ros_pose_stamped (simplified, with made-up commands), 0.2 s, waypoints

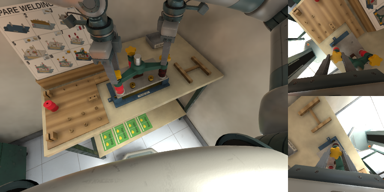R 515 -188 190, 0 0 -100, -89 45 0, 47. L 456 33 189, 0 0 -100, 96 -27 0, 47. Base. Camera 123 -15 548, 51 -10 -85, -20 -98 0
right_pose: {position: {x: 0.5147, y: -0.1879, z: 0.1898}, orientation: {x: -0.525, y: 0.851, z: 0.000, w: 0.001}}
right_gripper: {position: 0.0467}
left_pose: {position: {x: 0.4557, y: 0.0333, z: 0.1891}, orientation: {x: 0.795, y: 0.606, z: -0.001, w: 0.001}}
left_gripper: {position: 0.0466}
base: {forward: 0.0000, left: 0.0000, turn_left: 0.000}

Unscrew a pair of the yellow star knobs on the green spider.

right_pose: {position: {x: 0.5142, y: -0.1873, z: 0.1897}, orientation: {x: -0.525, y: 0.851, z: 0.000, w: 0.001}}
right_gripper: {position: 0.0627}
left_pose: {position: {x: 0.4561, y: 0.0336, z: 0.1892}, orientation: {x: 0.796, y: 0.606, z: -0.001, w: 0.000}}
left_gripper: {position: 0.0626}
